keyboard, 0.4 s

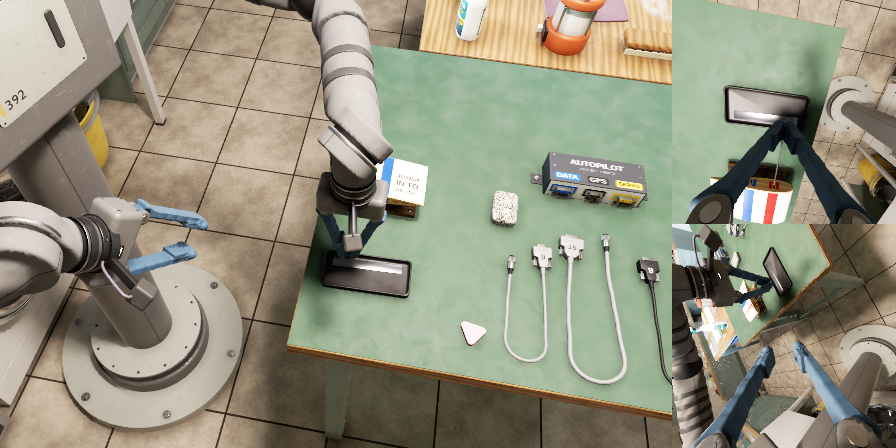R -190 688 446, 48 70 53, -39 71 -59, 30. L 38 824 516, 0 100 -1, -98 0 18, 0. Camera 882, 2 83 56, 100 -2 0

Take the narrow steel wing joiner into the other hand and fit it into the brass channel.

L> d1 w7
